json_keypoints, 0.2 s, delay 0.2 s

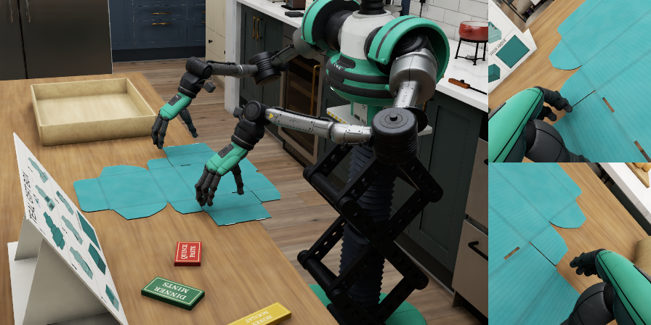R 517 -222 894, -12 -4 -99, 98 18 -12, 96, tips 15 -12 123, 21 105 124, 3 102 127, -13 107 122, -28 104 102. L 496 164 888, -12 0 -99, -99 0 12, 79, tips 15 -3 126, 21 -89 126, 4 -105 125, -12 -90 122, -28 -95 107. Base. Camera 930 1478 1552, -32 -87 -39, -94 34 2
{"right": {"points": [531.7, -217.9, 1013.4, 460.8, -232.5, 901.5, 574.0, -211.9, 887.1], "thumb": [15.0, -12.1, 123.0], "index": [21.2, 105.4, 124.0], "middle": [2.9, 102.4, 126.5], "ring": [-12.5, 106.7, 121.6], "little": [-28.1, 104.4, 102.2]}, "left": {"points": [510.1, 163.7, 1007.5, 446.8, 163.5, 894.1, 545.0, 163.9, 882.5], "thumb": [15.2, -3.5, 126.1], "index": [21.1, -89.5, 125.6], "middle": [4.0, -105.3, 125.4], "ring": [-12.4, -90.5, 121.6], "little": [-27.9, -95.4, 106.7]}, "base": [0.0, 0.0, 0.000]}

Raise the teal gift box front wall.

{"right": {"points": [563.6, -207.5, 1051.0, 499.9, -244.8, 940.1, 599.9, -188.2, 924.3], "thumb": [14.9, -12.0, 123.1], "index": [21.1, 105.6, 124.2], "middle": [3.9, 106.0, 125.5], "ring": [-12.6, 106.7, 121.6]}, "left": {"points": [476.1, 88.2, 1035.0, 428.5, 84.0, 917.4, 510.6, 84.1, 913.0], "thumb": [15.2, -14.3, 124.7], "index": [21.1, -76.9, 125.5], "middle": [4.0, -105.2, 125.5], "ring": [-12.4, -77.4, 121.6], "little": [-27.5, -76.9, 109.1]}, "base": [0.0, 0.1, 0.000]}
